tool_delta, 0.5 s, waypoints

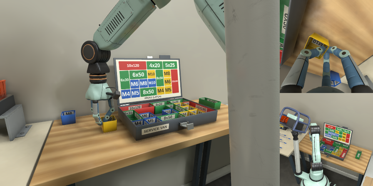R -147 226 487, 0 100 0, -91 0 -41, 2, tips 0 -11 147, 6 4 147, -7 4 147. Base. Camera 268, 0 23 97, 100 0 0

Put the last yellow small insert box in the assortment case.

R500495440500499500518t500522486i476485480m527485479 B500500500
